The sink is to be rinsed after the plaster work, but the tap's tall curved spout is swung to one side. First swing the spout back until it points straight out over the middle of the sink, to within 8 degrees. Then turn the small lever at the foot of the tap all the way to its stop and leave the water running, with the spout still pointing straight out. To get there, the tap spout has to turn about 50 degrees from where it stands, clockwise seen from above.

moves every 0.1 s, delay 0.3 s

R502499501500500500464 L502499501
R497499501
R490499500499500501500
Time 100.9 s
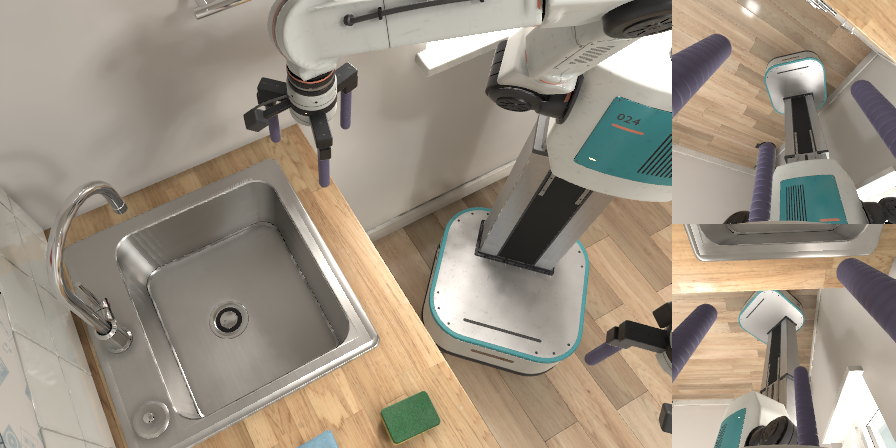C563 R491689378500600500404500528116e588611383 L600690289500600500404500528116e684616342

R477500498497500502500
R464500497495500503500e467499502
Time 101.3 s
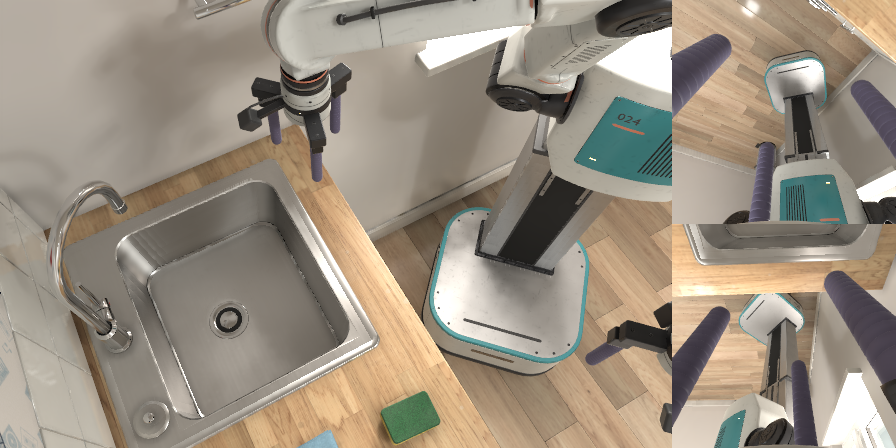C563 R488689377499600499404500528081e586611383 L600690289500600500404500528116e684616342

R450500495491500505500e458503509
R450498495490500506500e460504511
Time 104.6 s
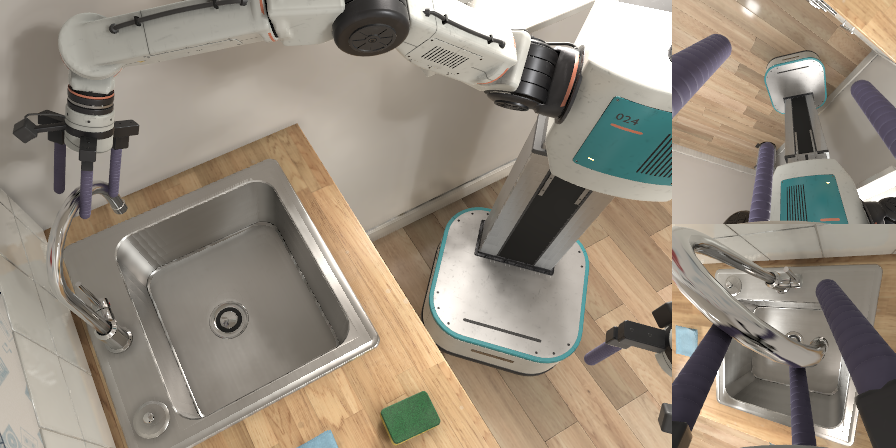C563 R397703361475582449405489530068e511638403 L600690289500600500404500528116e684616342

hold
R504498500500502500500
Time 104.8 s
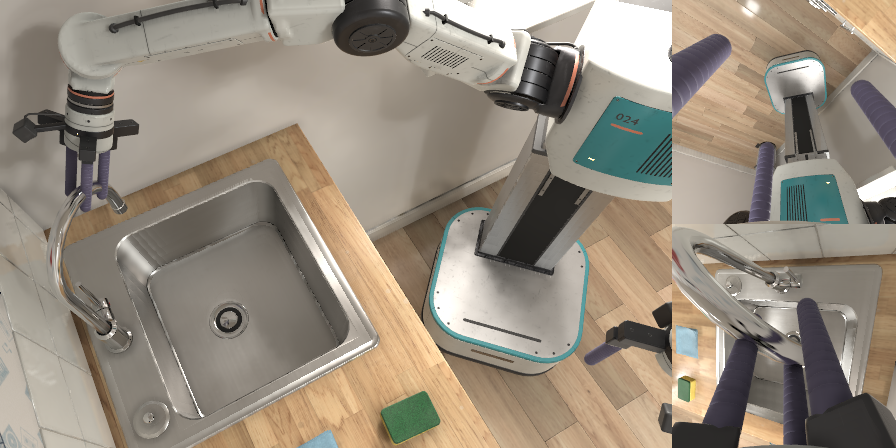C563 R397703361475582449405489530037e511638403 L600690289500600500404500528116e684616342

R508498500500505500500
R513498498500509500500
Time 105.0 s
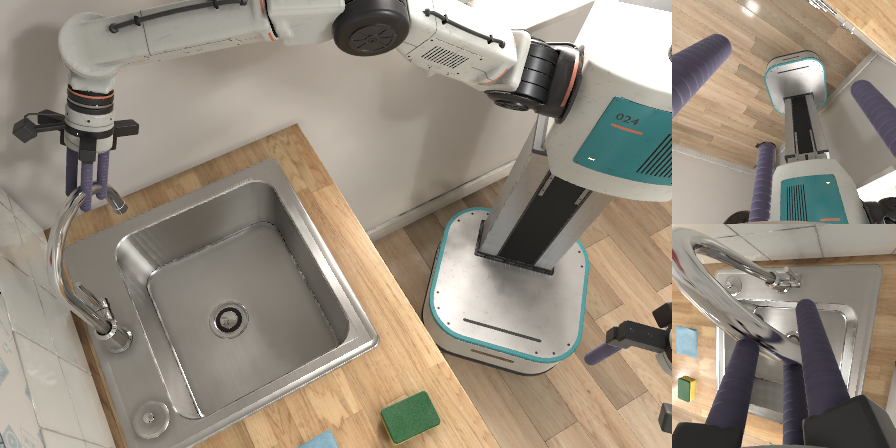C563 R397703361475582449405489530035e511638403 L600690289500600500404500528116e684616342

R519498497500513500500
R523498494500516500500
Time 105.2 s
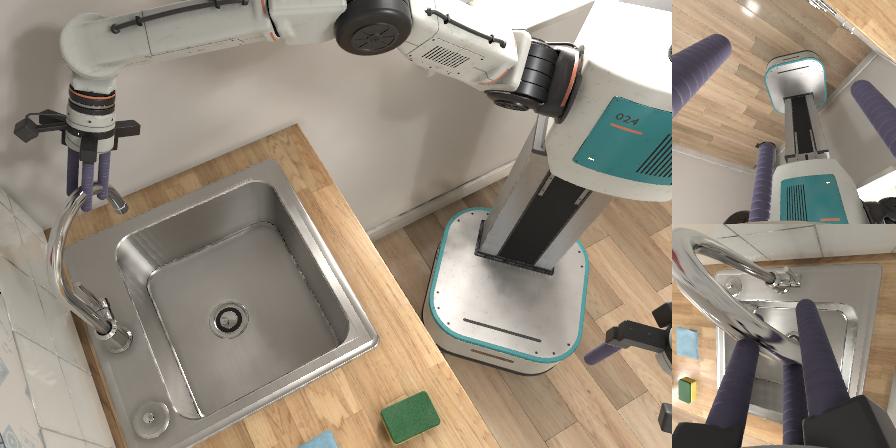C563 R398703361473582449406489532035e512637403 L600690290500600500404500528116e684616342

R524498493500517499500
R523499492500517499500
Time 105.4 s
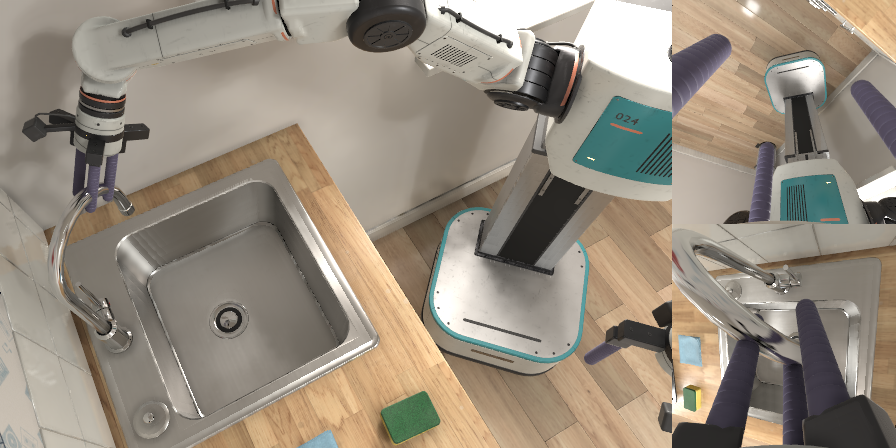C563 R401703360469582452409489540035e516633400 L600690290500600500404500528116e684616342

R522499490500516499500e529496466
R521499489500516499500
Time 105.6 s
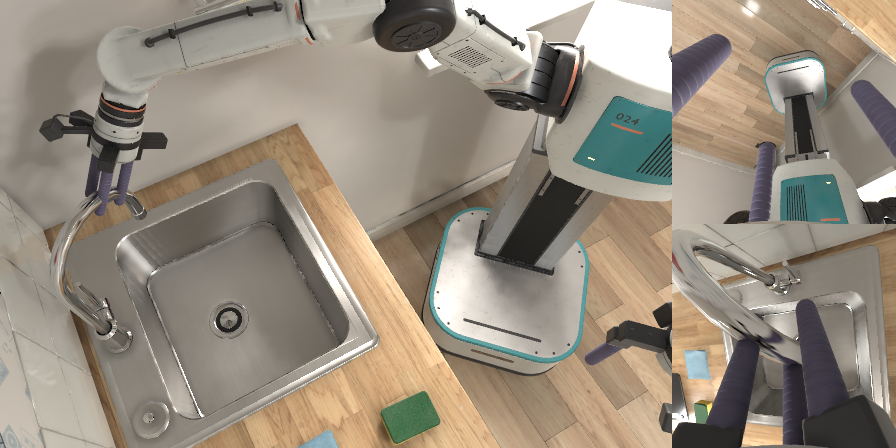C563 R406703359462581457416488553035e524628395 L600690289500600500404500528116e684616342

R521499488500516499500
R520499486500516499500
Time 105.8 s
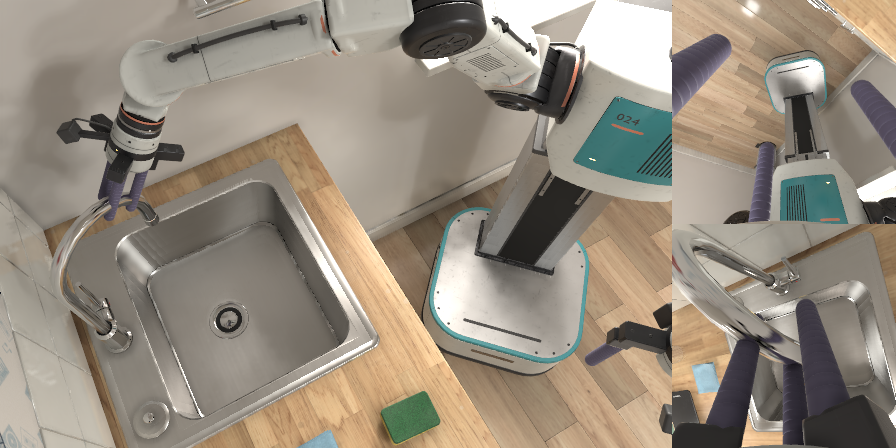C563 R410703357456581463424488564035e532625388 L600690289500600500404500528116e684616342

R519499485500516499500
R516499486499515499500
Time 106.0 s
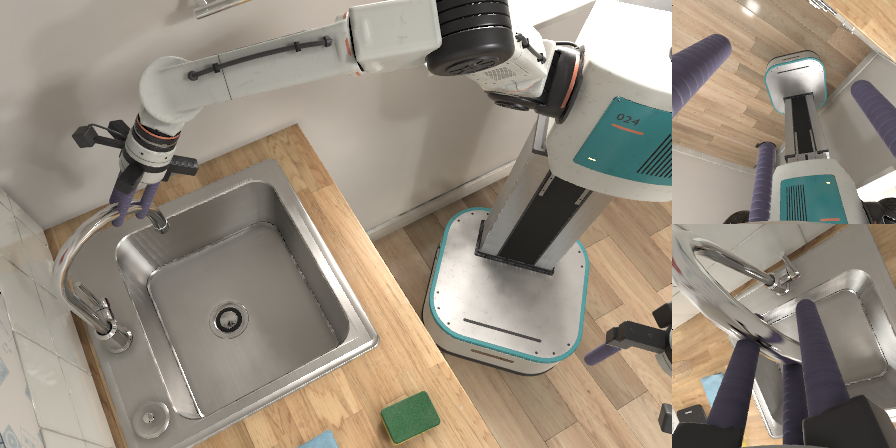C563 R414703354451581469434488574035e539624380 L600690289500600500404500528116e684616342

R514498487499513500500
R510498491499509500500e512515479
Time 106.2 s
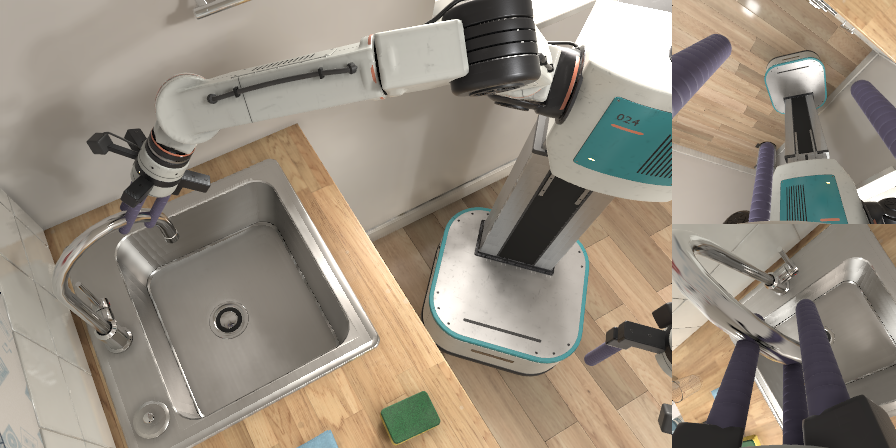C563 R418703352448582474442489581035e546626373 L600690289500600500404500528116e684616342

R507498495499505500500e506511486
R505498498499502500500e501506494
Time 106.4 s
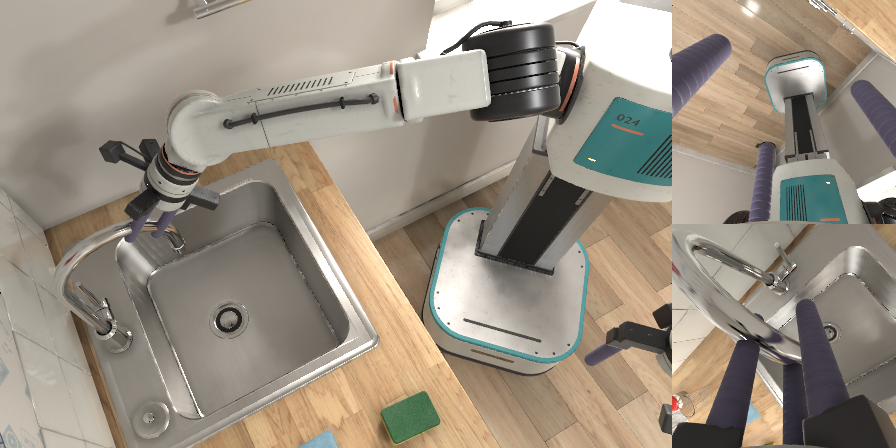C563 R421703348446582481453489588035e552629366 L600690289500600500404500528116e684616342

R503498500499501500500e499503498
hold
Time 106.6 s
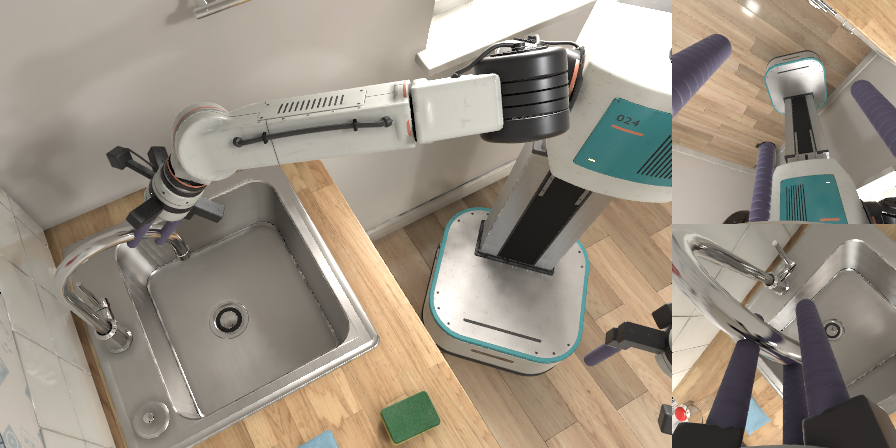C563 R423703345444582486461489591035e555632361 L600690289500600500404500528116e684616342

hold
R503498501499500500540
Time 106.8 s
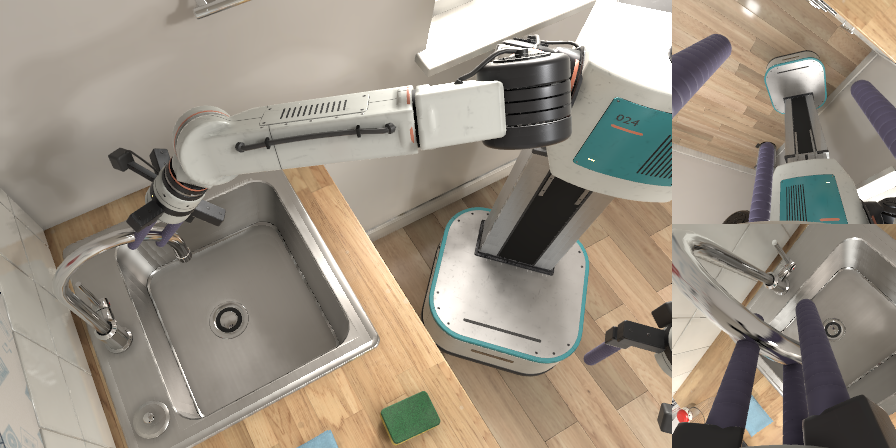C563 R423703345444582487463489592035e556633359 L600690289500600500404500528116e684616342

R503498501499500500540
R503498501499500500540
R502498501499499500540
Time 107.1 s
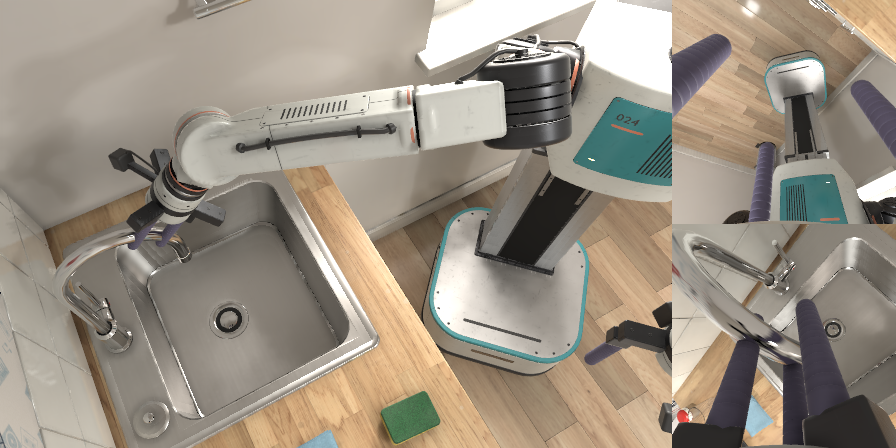C563 R423703345444582488463488592035e557633359 L600690289500600500404500528116e684616342

R501499500500499500518
R501499500500500500500
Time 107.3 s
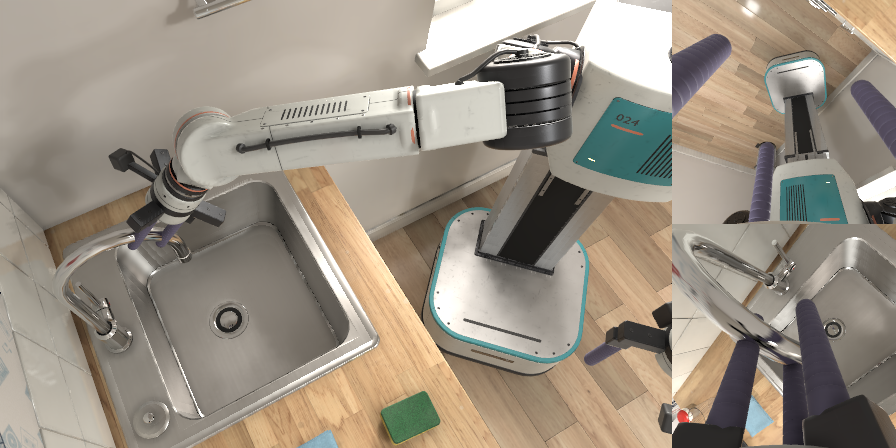C563 R423703345444582488463489592038e557633359 L600690289500600500404500528116e684616342

hold
R505494502
